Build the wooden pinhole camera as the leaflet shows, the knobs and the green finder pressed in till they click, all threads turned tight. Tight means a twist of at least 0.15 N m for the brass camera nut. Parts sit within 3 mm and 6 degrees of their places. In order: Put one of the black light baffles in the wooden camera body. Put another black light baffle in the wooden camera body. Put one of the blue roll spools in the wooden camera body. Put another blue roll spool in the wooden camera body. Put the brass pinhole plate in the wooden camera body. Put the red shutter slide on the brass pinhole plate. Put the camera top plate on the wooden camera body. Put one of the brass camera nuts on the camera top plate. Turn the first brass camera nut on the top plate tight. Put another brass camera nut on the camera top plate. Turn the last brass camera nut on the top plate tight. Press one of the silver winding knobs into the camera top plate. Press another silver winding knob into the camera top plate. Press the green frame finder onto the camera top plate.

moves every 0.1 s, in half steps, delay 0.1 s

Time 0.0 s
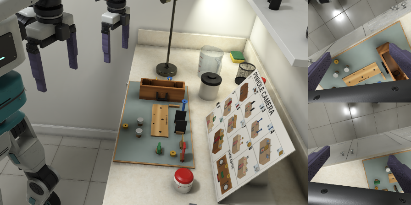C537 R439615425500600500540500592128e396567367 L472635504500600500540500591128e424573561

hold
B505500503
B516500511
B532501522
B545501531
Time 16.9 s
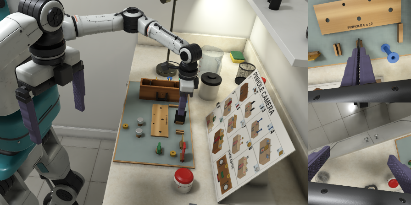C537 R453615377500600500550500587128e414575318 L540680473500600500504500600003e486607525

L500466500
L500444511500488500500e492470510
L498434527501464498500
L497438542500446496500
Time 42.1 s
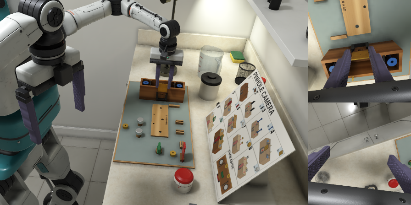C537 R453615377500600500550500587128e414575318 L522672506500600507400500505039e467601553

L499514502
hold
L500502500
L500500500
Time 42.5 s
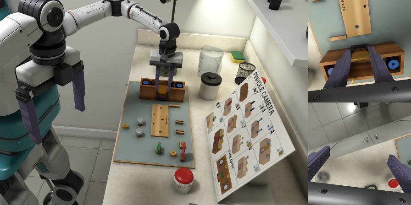C537 R453615377500600500550500587128e414575318 L522674506500600507400500505039e467602553

hold
L500502500
L500508500
L500516500496500500500
L499522502491500501500
L501522503491500501500
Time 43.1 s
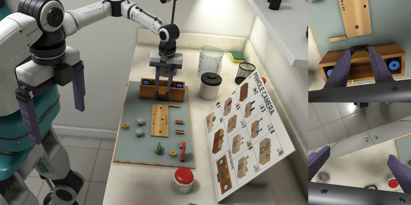C537 R453615377500600500550500587128e414575318 L522676506500600505400500505039e466603554

L502518501494500500500
L500514500496500500510
L500506500498500499509
hold
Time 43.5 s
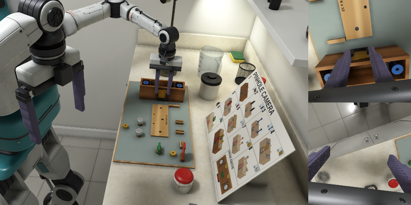C537 R453615377500600500550500587128e414575318 L522680507500600500400500505039e465605555

hold
hold
hold
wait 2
L500476500
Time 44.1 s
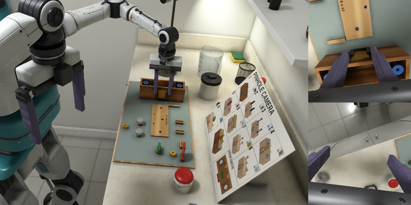C537 R453615377500600500550500587128e414575318 L522680507500600500400500504048e465605555

L500454494500502500500e501482496
L509450461500518500500e520474478
L516462425500536500500e542476454
L523478404500548500500e555482436
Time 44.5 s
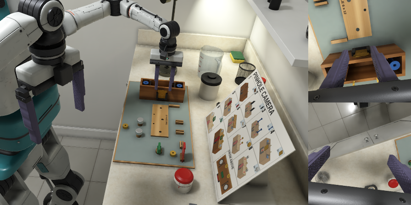C537 R453615377500600500550500587128e414575318 L523671501501600500401501514048e469600550

L522490399501556503500e556488428
L521496397500562500500e554492422
L522496395498566499500e545492423
L523496397500568500500
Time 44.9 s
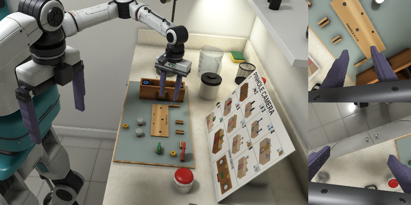C537 R453615377500600500550500587128e414574318 L528669482500600501413499549048e479598538

L523494397500570500500
L523494397498570499500
L523496397498568499500
L523494397498564499500
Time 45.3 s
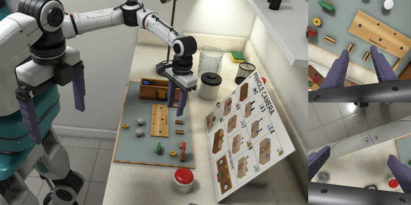C537 R453615377500600500550500587128e414574318 L532668459499600501449499586048e487598519

L521496397499560497500e513500396
L520498405499550497500
L520502416501540498500
L517512434501526498500
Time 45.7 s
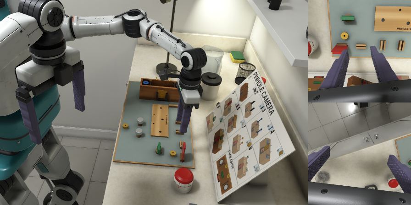C537 R453615377500600500550500587128e414574318 L537667437499600500491500600048e490599496

L513522449499514497500
L509530471
L505536487
L503536497500500500500
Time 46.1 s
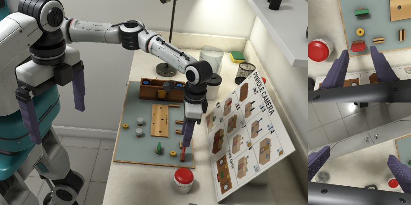C537 R453615377500600500550500587128e414575318 L539671426500600500504500600048e489604481

L501532498
L500518500
hold
hold
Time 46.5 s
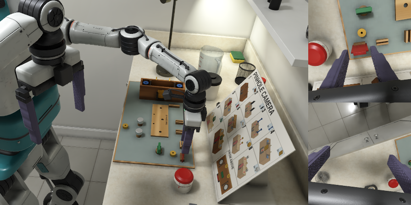C537 R453615377500600500550500587128e414575318 L540678425500600500504500600048e489607480

L500500500
L500500500500500500460
L500500500500500500460
L500500500500500500460
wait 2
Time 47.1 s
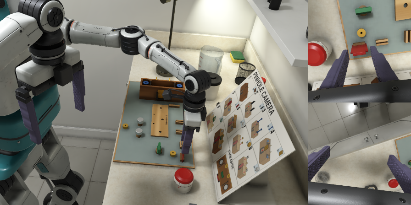C537 R453615377500600500550500587128e414575318 L540678425500600500504500600042e489607480

L500500500500500500469
L500496500
L500474500
L498452506500498500500
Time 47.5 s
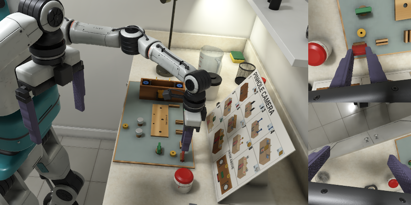C537 R453615377500600500550500587128e414575318 L540676425500600500504500600027e489606480

L492448538500482500500e506464552
L484456575500466500500e508458595
L478468599499454502500
L476480605499446502500
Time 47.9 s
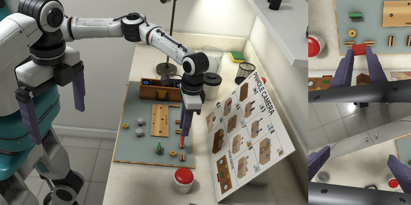C537 R453615377500600500550500587128e414575318 L537666439501600500482500598027e490599498

L478484605499440502500
L476486606501436503500
L476484606501434503500
L477484607500434500500e468486593
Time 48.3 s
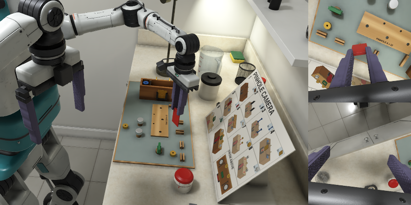C537 R453615377500600500550500587128e414575318 L532663462500600500440500580027e486596521

L477484607500434500500e461486590
L476486605499434502500
L476486605501436503500
L478486605502440501500
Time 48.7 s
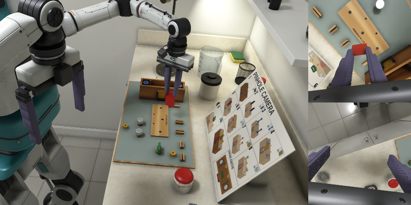C537 R453615377500600500550500587128e414575318 L528660482500600499412501547027e479595536

L479486603502446501500
L479486597501454503500
L484496575499468502500e460504542
L489506549500480500500
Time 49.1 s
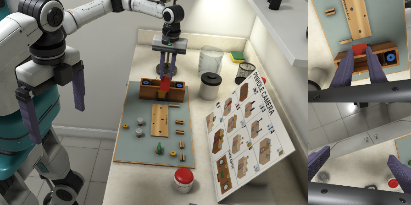C537 R453615377500600500550500587128e414575318 L523657503500600500401500510027e468597551

L495506524502490501500
hold
L500500500
hold
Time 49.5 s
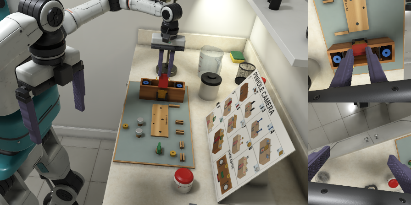C537 R453615377500600500550500587128e414575318 L522658508500600500400500504027e464597555

hold
L500512500
L500524500
L499528502
L499526502
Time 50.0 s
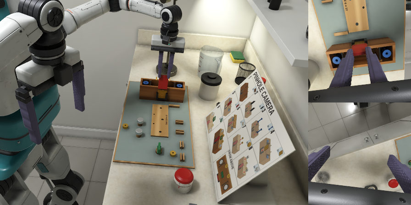C537 R453615377500600500550500587128e414575318 L522660508499600500400499504027e464598555

L500522500
L500516500
L500514500
L500512500
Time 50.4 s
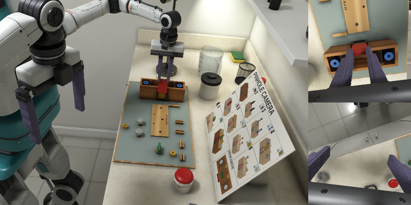C537 R453615377500600500550500587128e414575318 L522665508500600500400500504027e464600556

L500508500
hold
hold
hold
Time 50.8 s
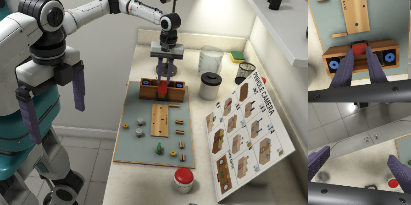C537 R453615377500600500550500587128e414575318 L522667508500600500400500504027e464600556

L500510500
L500520500
L500526500
L500524500
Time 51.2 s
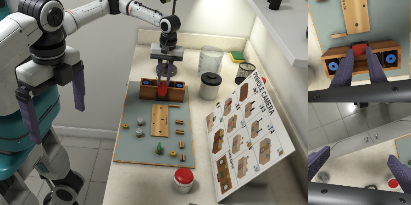C537 R453615377500600500550500587128e414575318 L522670508500600500400500504027e464601556

L500518500
L500512500501502498510
hold
L500500500500500500500
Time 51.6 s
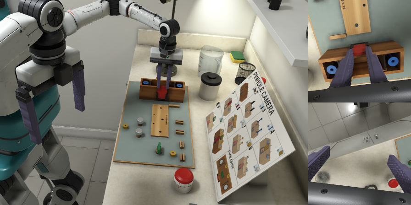C537 R453615377500600500550500587128e414575318 L522673508500600501400500505027e464602556

hold
hold
hold
hold
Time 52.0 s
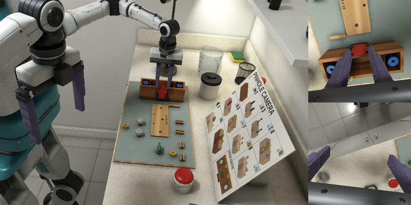C537 R453615377500600500550500587128e414575318 L522673508500600500400500504037e464602556

hold
hold
hold
L500478500
